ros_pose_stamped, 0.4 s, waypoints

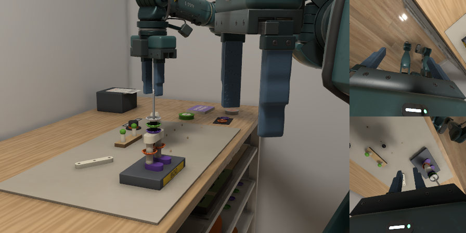R 404 -311 1023, 1 1 -100, -55 84 0, 28. L 348 182 1085, 0 0 -100, 0 -100 0, 110. Base. Camera 471 535 1165, -13 -96 -24, -99 14 0
right_pose: {position: {x: 0.4041, y: -0.3113, z: 1.0228}, orientation: {x: -0.286, y: 0.958, z: 0.003, w: 0.004}}
right_gripper: {position: 0.0283}
left_pose: {position: {x: 0.3480, y: 0.1815, z: 1.0850}, orientation: {x: 1.000, y: 0.000, z: 0.000, w: 0.000}}
left_gripper: {position: 0.1100}
base: {forward: 0.0000, left: 0.0000, turn_left: 0.000}

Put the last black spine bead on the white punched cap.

right_pose: {position: {x: 0.3965, y: -0.4239, z: 0.8964}, orientation: {x: -0.258, y: 0.966, z: -0.002, w: 0.005}}
left_pose: {position: {x: 0.3481, y: 0.1816, z: 1.0844}, orientation: {x: 1.000, y: 0.000, z: 0.000, w: 0.000}}
